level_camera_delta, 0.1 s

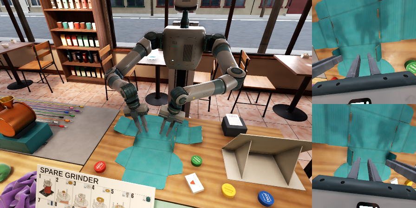R -77 657 713, 25 97 -6, 95 -25 -19, 27. L 41 657 688, -26 97 5, 94 26 -20, 27. Base. Camera 756, 0 56 83, 100 1 0

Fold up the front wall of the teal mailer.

R499495500501500502500 L502495499500500497500 B500500500
